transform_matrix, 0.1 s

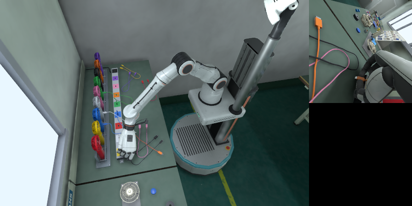R 734 248 7, 37 2 -93, 6 100 4, 0, tips 25 53 154, 27 80 156, 9 62 91, -14 58 82, -31 59 74. Base. Camera 669 787 1137, -15 -62 -77, -97 24 -1
matrix: -0.927 0.058 0.372 0.734 0.070 0.997 0.018 0.248 -0.370 0.043 -0.928 0.007; gripper: 0.000; thumb: 0.025 0.053 0.154; index: 0.027 0.080 0.156; middle: 0.009 0.062 0.091; ring: -0.014 0.058 0.082; little: -0.031 0.059 0.074
base: 0.000 0.000 0.000

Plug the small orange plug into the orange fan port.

matrix: -0.927 0.054 0.370 0.729 0.066 0.998 0.019 0.249 -0.369 0.042 -0.929 0.015; thumb: 0.026 0.066 0.148; index: 0.029 0.068 0.149; middle: 0.009 0.064 0.089; ring: -0.015 0.060 0.080; little: -0.031 0.059 0.072
